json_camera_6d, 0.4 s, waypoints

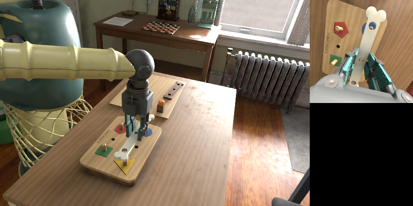R -59 90 743, -6 83 56, 93 25 -26, 27. Camera 597, 6 -83 -55
{"arm": {"position": [-0.059, 0.090, 0.743], "rotation": [0.359, -0.505, 0.785, 0.931, 0.252, -0.264], "gripper": 0.027}}

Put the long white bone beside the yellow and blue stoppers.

{"arm": {"position": [-0.060, 0.104, 0.748], "rotation": [0.361, -0.499, 0.788, 0.930, 0.253, -0.266], "gripper": 0.018}}
